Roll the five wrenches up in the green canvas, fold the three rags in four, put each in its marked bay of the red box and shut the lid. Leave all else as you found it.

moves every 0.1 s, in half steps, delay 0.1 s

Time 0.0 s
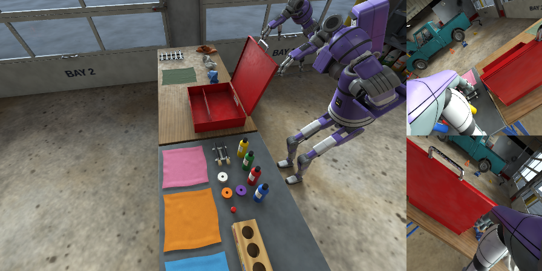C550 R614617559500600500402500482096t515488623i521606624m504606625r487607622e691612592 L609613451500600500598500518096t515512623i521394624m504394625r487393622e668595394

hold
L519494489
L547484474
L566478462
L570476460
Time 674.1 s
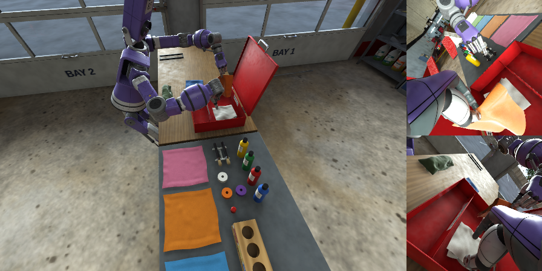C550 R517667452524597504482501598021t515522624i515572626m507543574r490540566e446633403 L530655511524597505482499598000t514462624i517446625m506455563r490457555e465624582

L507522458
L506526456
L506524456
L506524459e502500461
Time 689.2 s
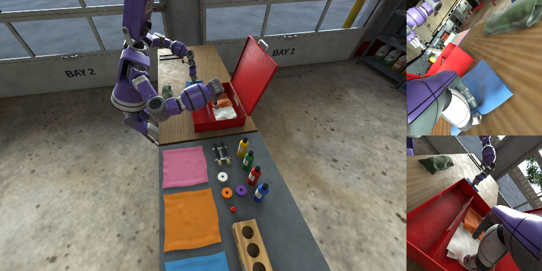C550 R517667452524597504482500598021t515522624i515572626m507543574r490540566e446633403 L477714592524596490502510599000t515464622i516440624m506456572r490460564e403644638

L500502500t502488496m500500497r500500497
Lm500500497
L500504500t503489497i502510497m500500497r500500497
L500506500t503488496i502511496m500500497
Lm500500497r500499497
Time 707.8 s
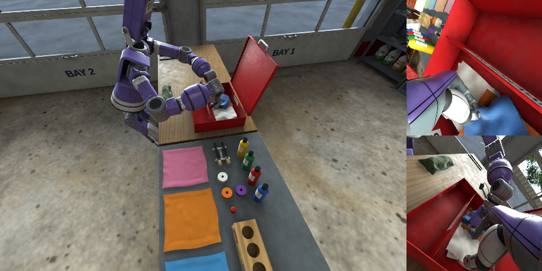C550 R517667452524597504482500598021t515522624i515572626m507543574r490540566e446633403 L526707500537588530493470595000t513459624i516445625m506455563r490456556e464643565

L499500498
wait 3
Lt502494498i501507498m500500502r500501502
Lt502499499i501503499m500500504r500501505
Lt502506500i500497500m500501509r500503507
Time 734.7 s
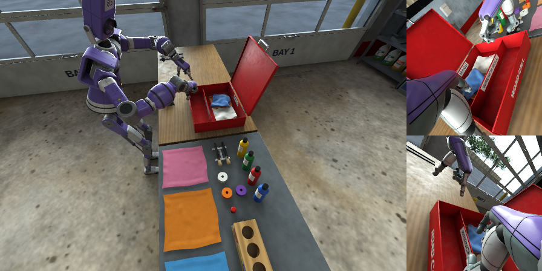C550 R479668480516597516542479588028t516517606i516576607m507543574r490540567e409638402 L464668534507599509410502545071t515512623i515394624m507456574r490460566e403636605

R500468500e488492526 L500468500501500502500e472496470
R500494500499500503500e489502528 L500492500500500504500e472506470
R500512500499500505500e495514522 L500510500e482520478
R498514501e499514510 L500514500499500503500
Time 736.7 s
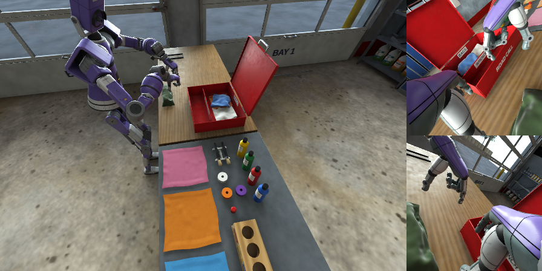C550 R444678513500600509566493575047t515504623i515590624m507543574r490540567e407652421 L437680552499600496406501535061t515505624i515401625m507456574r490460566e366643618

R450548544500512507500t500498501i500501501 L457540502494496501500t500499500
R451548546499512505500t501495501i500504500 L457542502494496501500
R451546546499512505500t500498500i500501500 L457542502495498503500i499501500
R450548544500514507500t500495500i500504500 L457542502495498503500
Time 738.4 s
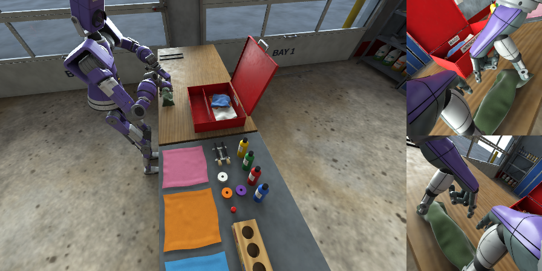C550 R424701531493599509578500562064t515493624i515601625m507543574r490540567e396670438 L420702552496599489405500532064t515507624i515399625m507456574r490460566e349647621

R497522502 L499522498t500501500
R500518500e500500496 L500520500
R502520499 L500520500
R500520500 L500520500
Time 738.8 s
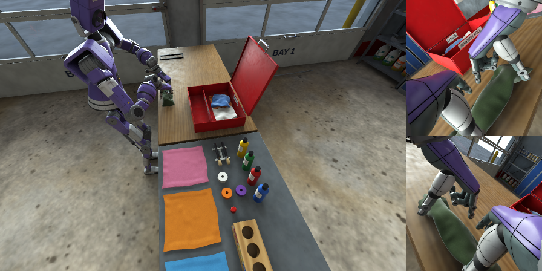C550 R424707531493599509578500563066t515491624i515601625m507543574r490540567e395671437 L420707552496599489405500532066t515509624i515398625m507456574r490460566e348649620

R498518501 L500518500
R500518500 L500520500e502502499
R500520500 L500520500
R500518500 L501516502
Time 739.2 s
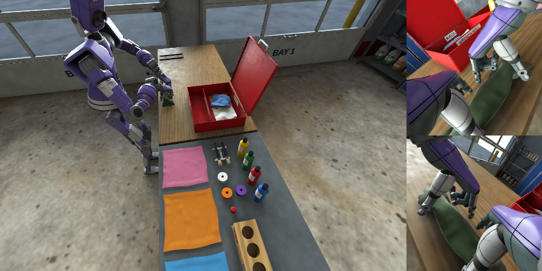C550 R424711531493599509578500563066t515491624i515601625m507543574r490540567e394672437 L420711552496599489405500532066t515509624i515398625m507456574r490460566e348650619

R500510500 L500510500
hold
R500500500
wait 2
R500502500 L500502500
hold
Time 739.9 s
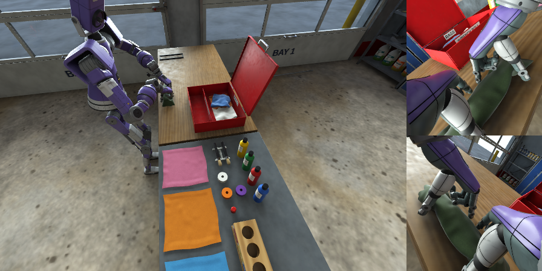C550 R424714531493599509578500562066t515491624i515601625m507543574r490540567e393673437 L420713552496599489405500532066t515509624i515398625m507456574r490460566e348651619

R500502500 L500502500
R500504500t500503500i500499500 L500502500t500497500i500502500
Rt500505501i500497501r500500499 Lt500495501i500504501m500500499
R498504501t500502500i500501500 L499502498t500498500i500501500m499500500
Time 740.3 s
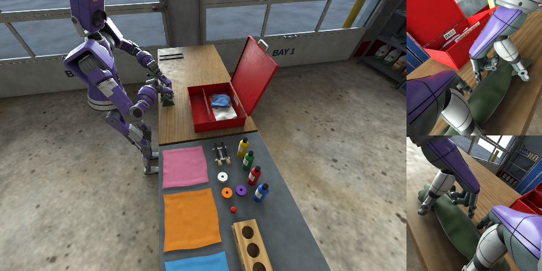C550 R424714531493599509578500562064t515492624i515600626m507543574r490540567e393673437 L420714552496599489405500532065t515508624i515399625m507456574r490460566e348651619

Rt500504501i500499500 L499504498
R500504500t500509502i500493502m500500497r500500497 L500504500498500501500t500498500i500502500
R500504500t500516502i501486502 Lt500496501i500505501
Rt500515501i501486502m500500497r500500497 L501502502t500489502i500512502m501500497r500500498
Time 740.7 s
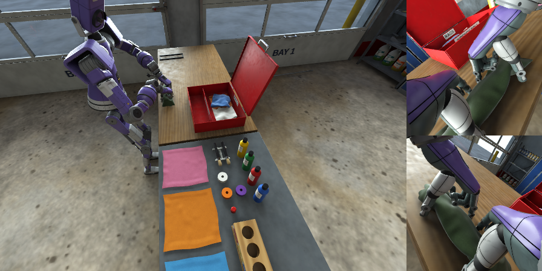C550 R424714531493599510578499563057t515498625i515596626m507543573r490540565e392673437 L420715552496599489405500532061t515505624i515401625m506456574r490460566e348652619

Rt500513501i500489501m500500497r500500497 L500504500t501483502i501517502r500500497
R501504497t500511500i500492500m500500497 Lt501485501i501516501m500500497r500500497
Rm500500497r500500497 Lm500500497r500500497
R502504499t501507499m500500497r500501497 L498504501t500491500i500507500m500500497r500500497
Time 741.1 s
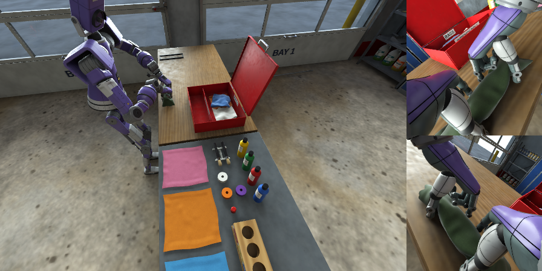C550 R424714531493599509578500563041t515508627i515585628m507544569r490540561e393673437 L420714552496599488405500532042t515493626i516415627m506456571r490460563e348651619

Rt501507500i501495500m500500497 Lt500491499i500506499m500500497r500500497
R500502500t500506499i500494499m500500497r500501498 L501502502i500506499m500500497r500499497
Rt500506499i500493499r500501498 Lt500492499i500506499m500500497r500499497
Rt500506499i500493499m500501498 Lt500492498i500507498m500500497
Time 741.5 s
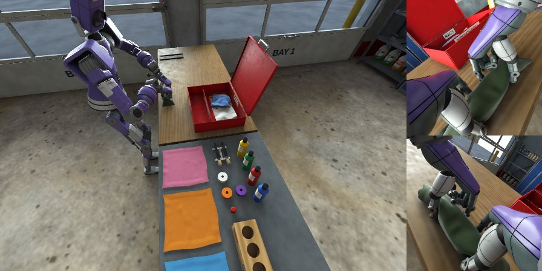C550 R424714531493599509578500563034t516513626i516582628m507544565r490541558e393673437 L420714552496599488405500532034t516487626i516420627m506456568r490460560e348651619

Rt500506499i501493499r500501499 Lt500494499i501505499m500500497r500499498
Rt501504498i501493498m500501499r500501499 Lt500497499i501503499m500499498
Rt500502498 Li500501499m500499498r500499499
R500502500t500500499i500498500 L500502500t499500500i500499500r500499499
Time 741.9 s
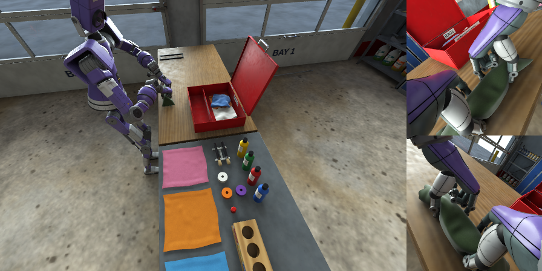C550 R424714531493599509578500562023t516522624i516575626m507545563r490543556e393673437 L420715552496599488405499532025t516481625i516426625m506456564r490458557e348651619

R500502500t500499499i500499500 Li500499500
Ri500501500 Lt499501500i500498500
R500504500t500499500 L500504500
Rt500499500 Lt500502500
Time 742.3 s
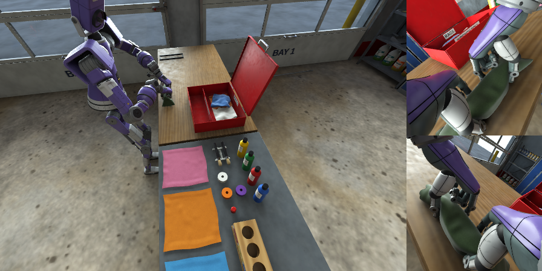C550 R424714531493599509578500562024t516520623i516575626m507545563r490543556e392673437 L420715552496599488405500532026t516481625i516425625m506455563r490457556e348651619

Rt500498500i500502500 Li500499500
Rt500501500i500499500 L500502500t500499500i500501500
Rt500503499i500498500 Lt500497499i500504499
Lt500496499i500505499
Ri500498500
hold
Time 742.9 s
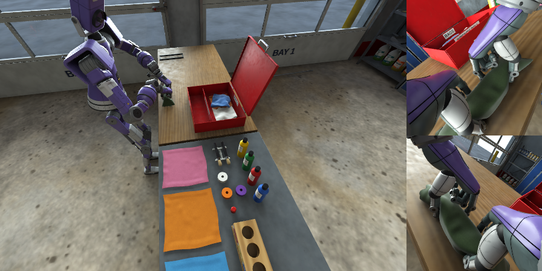C550 R424714531493599510578499562024t516521622i516574625m507545563r490543556e392673437 L420715552496599488405499532024t516480624i516426624m506455563r490457556e348651619

hold
Rt500511498i501488498r500500501 L500502500t500488498i501511498m500500501
Rt501518496i502481496 Lt501480496i502518496
Ri502481496 L500504500t501480495i502518495
R499506498i502481496 Lm500500499
Rt500514496r500500499
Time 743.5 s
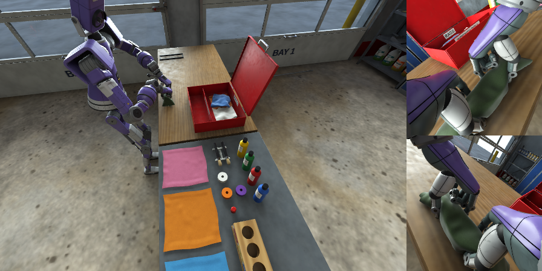C550 R424714531493599510578499562018t518525622i516571625m507545563r490543556e392673437 L420715552496599488405500532020t518477623i515428624m506455563r490457556e348652619

Lt499488497
L500502500
hold
L500504500i502510497
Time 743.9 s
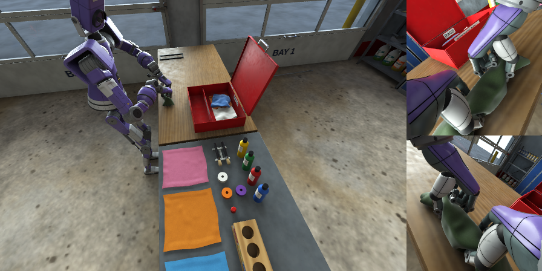C550 R424715531494599510578499562012t519530621i516568625m507545563r490543556e392673437 L420715552496599488405499532010t519470622i516434622m506455562r490457556e348652619

R499506498
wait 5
L499502498
hold
hold
hold
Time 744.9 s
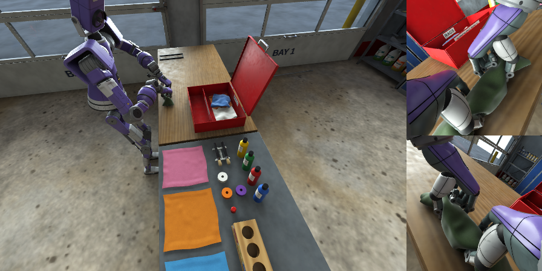C550 R424715531494599510578499562012t519530621i516568625m507545562r490543556e392673437 L420715552495599488405499532010t520470622i516434622m506455562r490457556e348652618

L500504500
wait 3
R498508497
hold
R498506497
R498506497498498504500
hold
L497502499
hold
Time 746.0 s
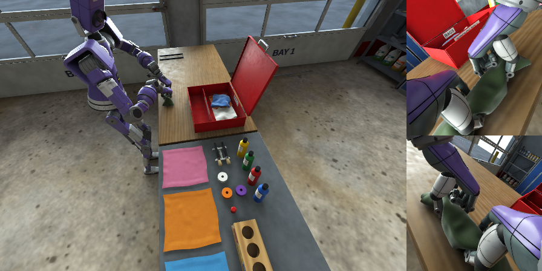C550 R424715531493599510578499563011t519530621i516568625m507545562r490543556e392673437 L420715552495599489405499532010t520470622i516434622m506455562r490457556e348652618

L500504500
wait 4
L500502500
hold
hold
L500500500
R499504498 L500498500
R499502498 L500496500
R498500497
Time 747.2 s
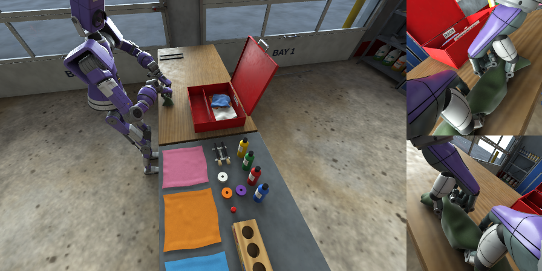C550 R424715531493599510578499563011t519530621i516567625m507545562r490543556e392673437 L420715552495599489405499532010t520470622i516434622m506455562r490457556e348652619

R498498497 L500494500
R499496498 L500492500
R502494499 L501492502
R502494499t499508498 L501494502
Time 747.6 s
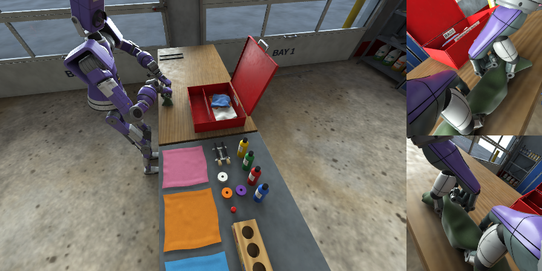C550 R424714531493599509578500563010t519531621i516567625m507545562r490543556e393673437 L420714552495599489405499532010t520470622i517434622m506455562r490457556e348652619

R500494500500500500500 L500494500
R500492500 L498494501
R500492500 L498496501
R502494499t498506498i501491497 L500494500
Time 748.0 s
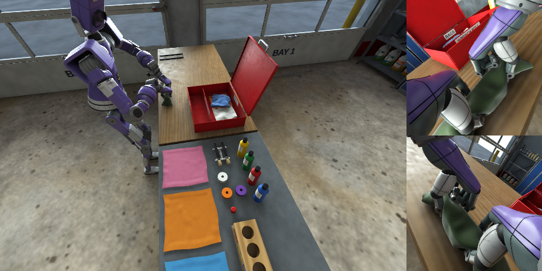C550 R424713531493599509578500563008t519532621i516565624m507545563r490543556e393673437 L420713552496599489405499532009t520469622i517436622m506455562r490457556e348651619

R502492499i501493498 L500492500
R500490500i502492497 L500490500
R500490500t499507498i502491498 L500490500
R500490500 L498490501
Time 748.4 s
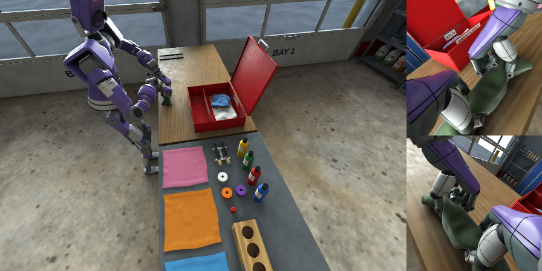C550 R424712531493599509578500563008t519531621i516564624m507545563r490543556e393672437 L420712552496599489405499532008t520469622i517436622m506455562r490457556e348651619

R500490500 L498490501
R499490498i501492497 L500490500
R499490498 L500488500t498492497
R499490498 L500488500
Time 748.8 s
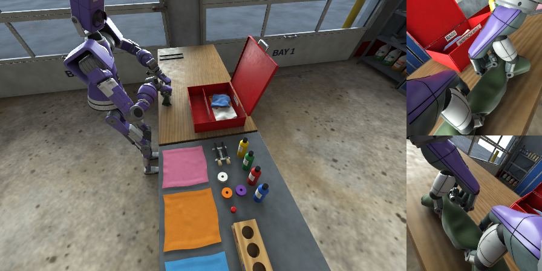C550 R424710531493599509578500563008t520531621i517563624m507545563r490543556e394672437 L420710552496599489405499532008t520469622i517436622m506455562r490457556e348650620

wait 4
R500498500
hold
hold
hold
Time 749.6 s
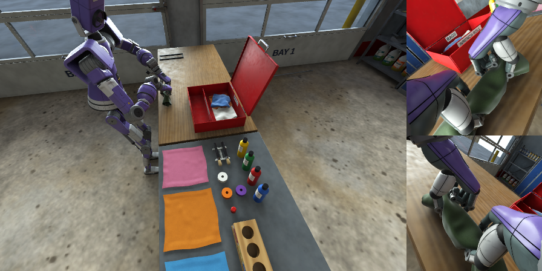C550 R424709531492599509578500563008t520531621i517563624m507545563r490543556e394672437 L420709552496599489405499532008t520469621i517436622m506455562r490457556e348649620

R502490499 L502490499
R502482496 L503480498
R504476495 L505476497
R505476497 L502476496
R505476497 L503476498
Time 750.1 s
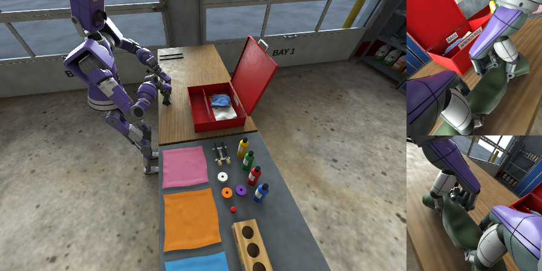C550 R424706530492599509578500563008t520532621i517563624m507545563r490543556e395671437 L421706552496599489405499532008t520469621i517436622m506455562r490457556e349649620

R503476498 L505478497
R505478497 L504478495
R505478497 L505478497
R504478495 L505478497
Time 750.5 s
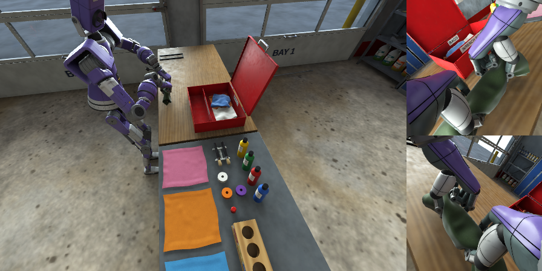C550 R426701530493599509578500563008t520531621i517563624m507545563r490543556e397670437 L422701551496599489405499532008t520469621i517436622m506455562r490457556e351648621

R504478495 L504478495
R509478492 L509478492
R513478487 L513476487
R515476486 L515476486
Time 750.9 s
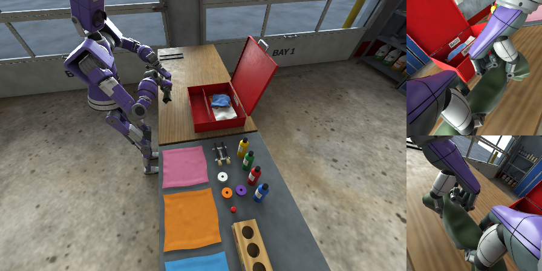C550 R427697529493599509578500563008t520531621i517563624m507545563r490543556e399669437 L423697550496599489405500532008t520469621i517436622m506455562r490457556e353647620

R517476485 L515478486
R515476486 L514478485
R514478485 L514476485
R516478484 L515476486
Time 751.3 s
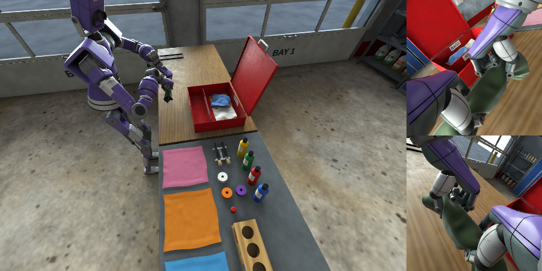C550 R430692526492599509578500563008t520531621i517563623m507545563r490543556e401666435 L427692547496599489405499532008t520469621i517436622m506455562r490457556e358649618

R517478485 L515478486
R517476485e515482486 L515478486
R514476485e514482485 L515476486
R514476485 L515476486
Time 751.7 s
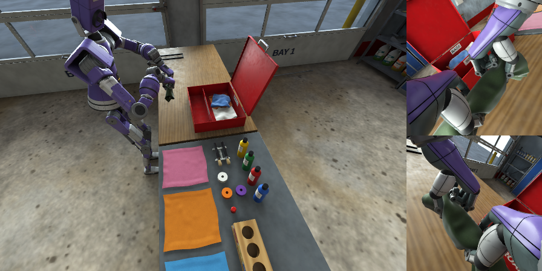C550 R434687523492599509578500563008t520531621i517563623m507545563r490543556e404663432 L430687544495599489405499532008t520469621i517436622m506455562r490457556e363649616

R515478486 L515476486
R517478485 L515478486
R516478484 L514478485
R517482482 L517482482
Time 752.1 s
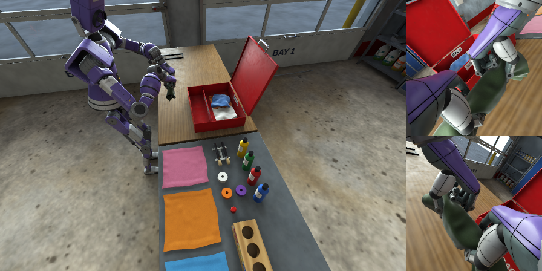C550 R437683520493599509578500563008t520531621i517563623m507545563r490543556e406660430 L433683541495599489405499532008t520469621i517436622m506455562r490457556e368650613

R521486480 L519486481
R521490480 L521488480
R521490480 L521488480
R523488479 L521488480499502498500
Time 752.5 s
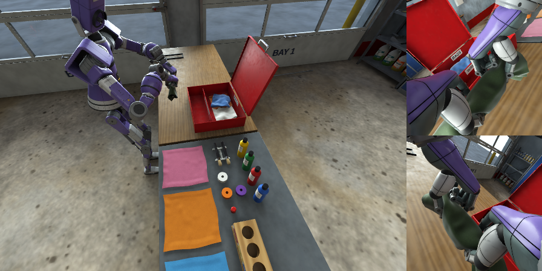C550 R442680515492599509578500563008t520531621i517563623m507545563r490543556e407657427 L438680536495599489405499532008t520469621i517436622m506455562r490457556e374650610

R521490480 L521490480
R521488480 L521490480
R521488480 L521488480
R521488480 L522488482
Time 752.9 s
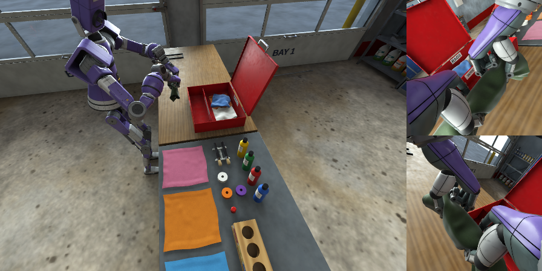C550 R447678511492599509578500563008t520531621i517563623m507545563r490543556e407655424 L443678532496599489405500532008t520469621i517436622m506455562r490457556e380651605

R520490483 L517490482
R513494490 L510492489
R504496495
hold
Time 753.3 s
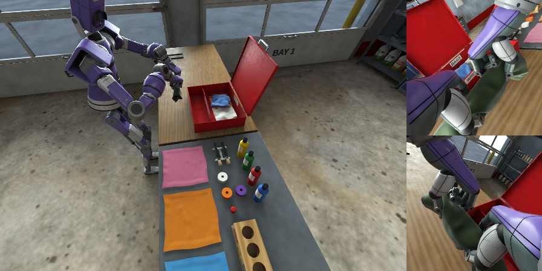C550 R451676508492599509578500563007t520531621i517563623m507545563r490543556e408653422 L446676529496599489405500532008t520469621i517436622m506455562r490457556e384651601

hold
hold
R513498490 L514498492
R526498482 L526498482
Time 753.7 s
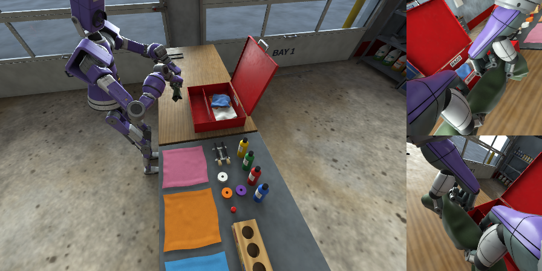C550 R451676508493599509578500563007t520531621i517563623m507545563r490543556e408653422 L447676529496599489405500532008t520469621i517436622m506455562r490457556e384651601

R532498476 L532498479
R530498477 L532498479
R530498480 L530496480e524492478
R529498478 L528498481e524490478
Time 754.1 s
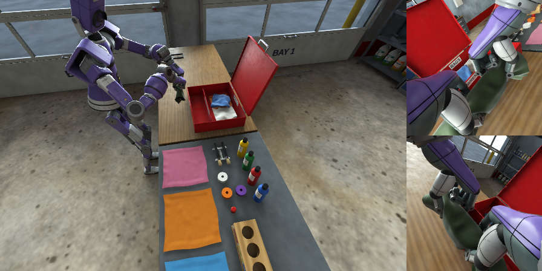C550 R457676503492599509578500563008t520531621i517563623m507545563r490543556e408651420 L453676524495599489405499532008t520469621i517436622m506455562r490457556e389650596

R530498477 L529498478
R530498477 L532498479
R530498477 L530496480
R532498479 L530496480
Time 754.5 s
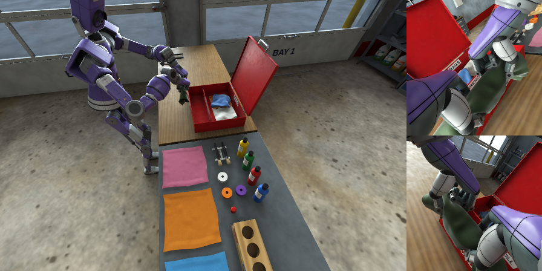C550 R464676499492599509578500563008t520531621i517563623m507545563r490543556e408649419 L460676520495599489405499532008t520469621i517436622m506455562r490457556e394649591

R530498480 L530498480
R529500478 L530498480
R527502479 L528500481
R527504483 L527502483
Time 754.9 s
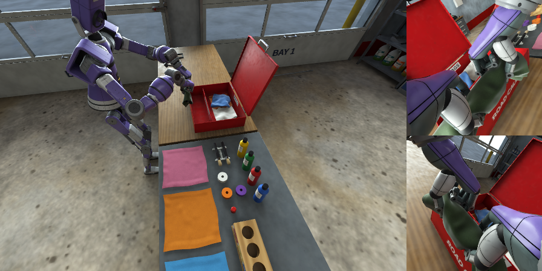C550 R471677494492599509578500563007t520531621i517563623m507545563r490543556e409648419 L467676515495599489405499532008t520469621i517436622m506455562r490457556e399648585

R528504485 L527504486
R527504483 L528504485499500498500
R526504485 L527504486
R527504483 L526504485
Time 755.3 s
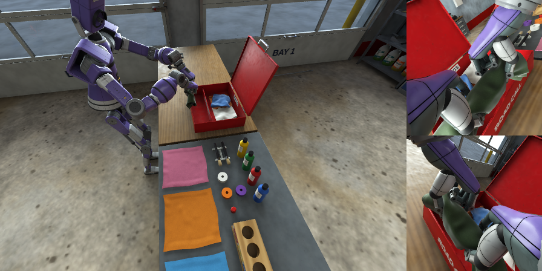C550 R477678491492599509578500563007t520531621i517563623m507545563r490543556e410647420 L473678512495599489405499532008t520469621i517436622m506455562r490457556e402646579

R527504483 L526504485
R527504483 L528502485
R527504483 L528502485
R526506485 L527504486
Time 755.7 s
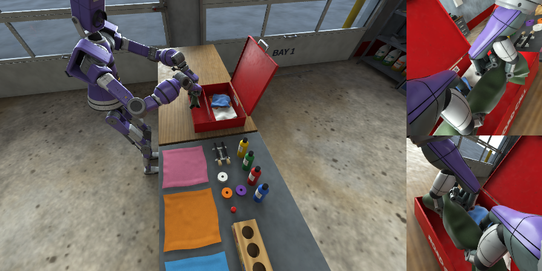C550 R483679487492599509578500563007t520531621i517563623m507545563r490543556e412646421 L479679508496599489405499532008t520469621i517436622m506455562r490457556e405645573

R519510489 L521510492
R515514493 L516514495
R514518496 L513516499
R514518496 L513518499
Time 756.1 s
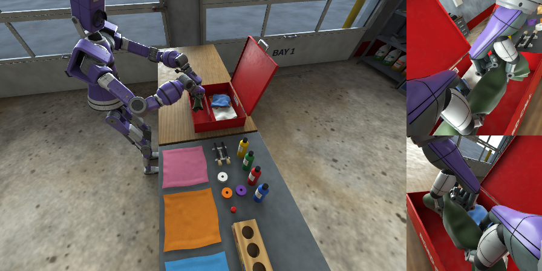C550 R488682485492599509578500563007t520531621i517563623m507545563r490543556e413646423 L484682506496599489405499532008t520469621i517436622m506455562r490457556e407644568

R514518496 L515518498
R514516496 L513516499
R514516496 L513516499
R512518497 L513518499
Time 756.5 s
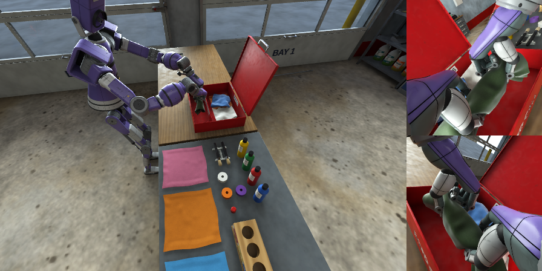C550 R491687484492599509578500563007t520532621i517563623m507545563r490543556e414647425 L487686505496599489405499532008t520469621i517436622m506455562r490457556e407644565

R508516498 L509516499
R503516498 L503514501
R500516500 L501514502
R500516500 L501516502
